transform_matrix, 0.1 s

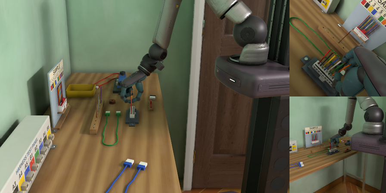R 460 -167 57, 5 9 -99, 99 9 6, 0, tips 17 38 106, 19 51 108, 7 45 62, -10 44 56, -22 42 50. Base. Camera 689 1033 548, -22 -91 -35, -97 23 1
matrix: -0.090 0.995 0.052 0.460 0.993 0.085 0.086 -0.167 0.081 0.059 -0.995 0.057; gripper: 0.000; thumb: 0.017 0.038 0.106; index: 0.019 0.051 0.108; middle: 0.007 0.045 0.062; ring: -0.010 0.044 0.056; little: -0.022 0.042 0.050
base: 0.000 0.000 0.000

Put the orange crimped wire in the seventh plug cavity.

matrix: -0.090 0.995 0.052 0.460 0.993 0.085 0.086 -0.167 0.081 0.060 -0.995 0.047; thumb: 0.019 0.051 0.099; index: 0.022 0.039 0.099; little: -0.022 0.042 0.051
